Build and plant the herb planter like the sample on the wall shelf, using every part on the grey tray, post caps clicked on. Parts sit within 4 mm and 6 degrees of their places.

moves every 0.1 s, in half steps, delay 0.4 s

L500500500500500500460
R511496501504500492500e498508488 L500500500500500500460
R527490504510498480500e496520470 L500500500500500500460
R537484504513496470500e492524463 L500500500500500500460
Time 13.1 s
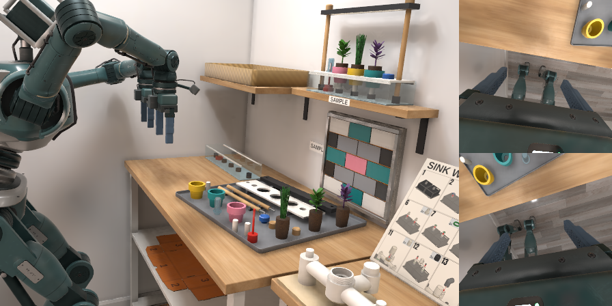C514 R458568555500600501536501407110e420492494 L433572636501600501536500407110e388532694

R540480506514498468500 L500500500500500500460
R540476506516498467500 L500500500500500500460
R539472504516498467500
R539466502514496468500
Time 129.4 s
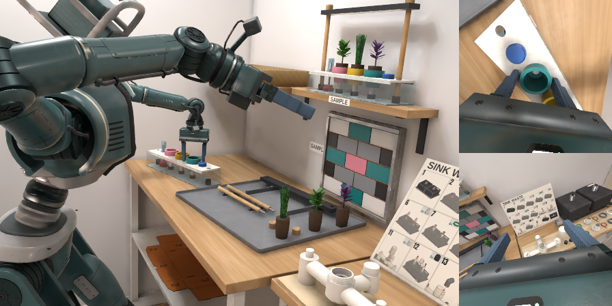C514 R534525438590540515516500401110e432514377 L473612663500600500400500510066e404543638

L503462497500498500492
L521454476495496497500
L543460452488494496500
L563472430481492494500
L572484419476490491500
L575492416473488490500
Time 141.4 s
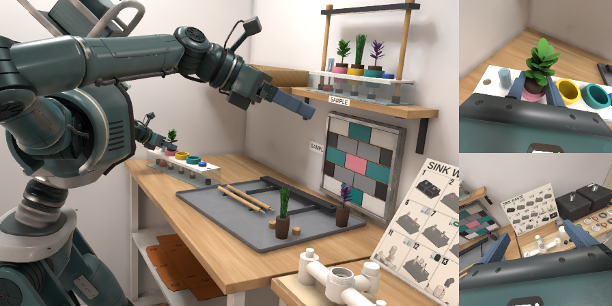C514 R534525438590540515516500401110e432514377 L449606692570542558564501423046e360548617

hold
hold
hold
L488494489
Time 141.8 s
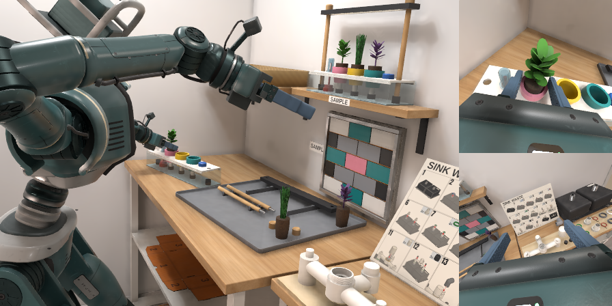C514 R534525438590540515516500401110e432514377 L449606692570542558564501423052e360548617

L473490477500500500506
L463490470500498500500
L463494466500494500500
L490500451499486498500e489460487
L520500434499480498500e516436516
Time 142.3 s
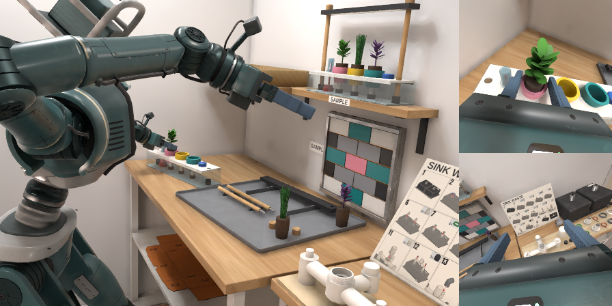C514 R534525438590540515516500401110e432514377 L448605690570542558564500423052e359548616

L550484435500482500500e537430536
L561468448498486501500
L564466464498490501500
L557472476500494500500
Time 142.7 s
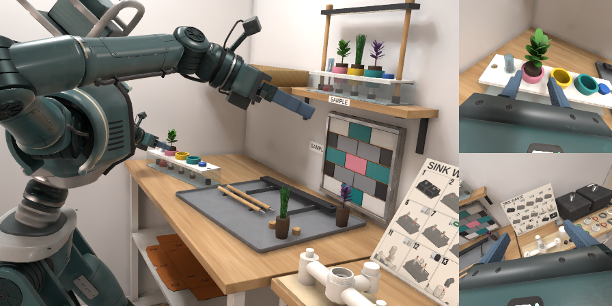C514 R534525438590540515516500401110e432514377 L443604681566542563569500428054e354543610

L546480480
L532486483500500500500
L516494490
hold
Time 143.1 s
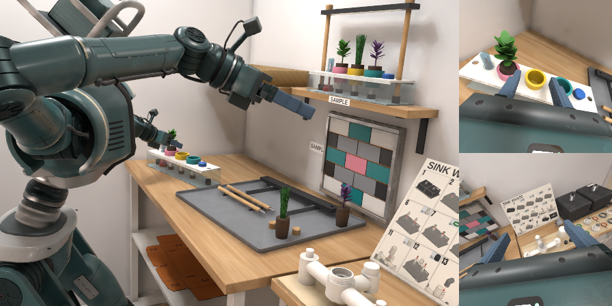C514 R534525438590540515516500401110e432514377 L456598671559542569576500435058e363531618

hold
hold
B500497496
B500492488
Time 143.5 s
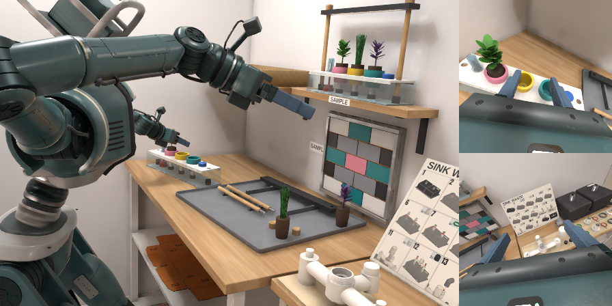C514 R534525438590540515516500401110e432514377 L461595668558542569576500436058e369529622

B499486478
B498481470
B498476462
B498471456
B497468451
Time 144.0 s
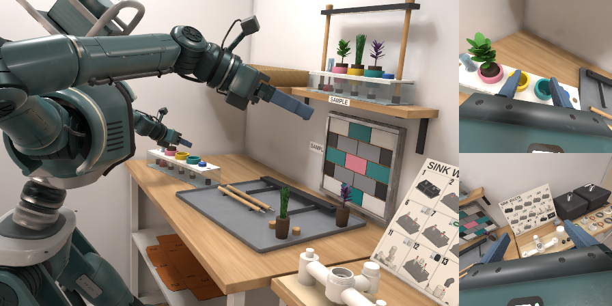C514 R533525433591540513514500401110e430514375 L465596665560542568575500434058e370529621

B496466447
B496465444
B496464444
B497464445
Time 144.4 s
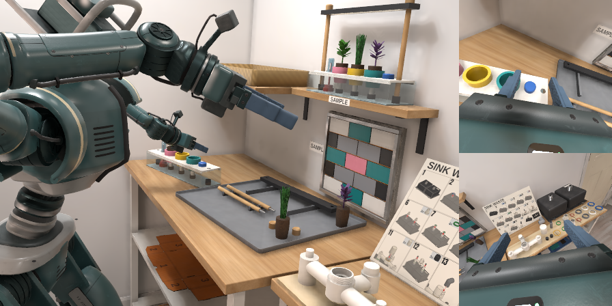C514 R523525408592540502502500400110e416514363 L484595646568542560567500425058e383529614

B497465446
B497468449
B497471454
B497475461
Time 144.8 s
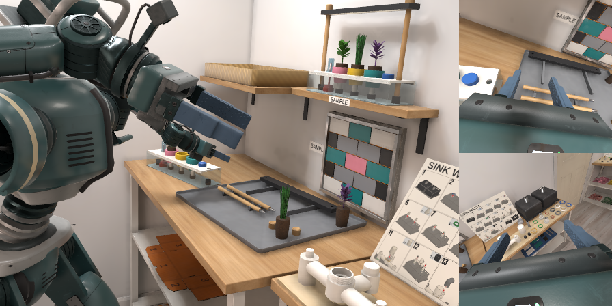C514 R502525370590540485484500401110e385514345 L508595612578542547552500414058e404529598

B498479468
B499484475
B500490484
hold
